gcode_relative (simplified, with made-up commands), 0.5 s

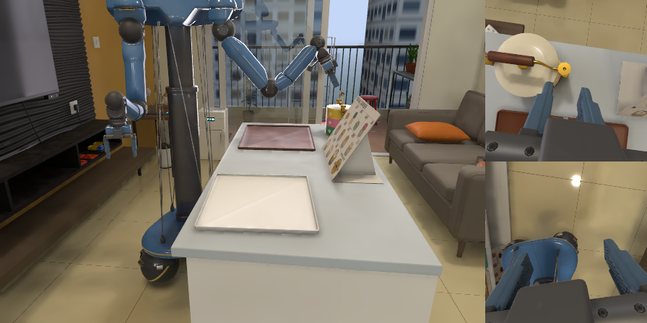R 452 -271 891, 5 0 -100, 0 -100 0, 94. L 183 772 1112, 9 46 -88, 94 -33 -8, 33. Base. Camera 1934 -31 1361, -93 17 -34, 18 98 -1

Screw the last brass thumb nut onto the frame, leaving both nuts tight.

T2 G91 G1 X-9.8 Y-53.7 Z-5.9 A5.1 B-1.2 C0.0 S79.9
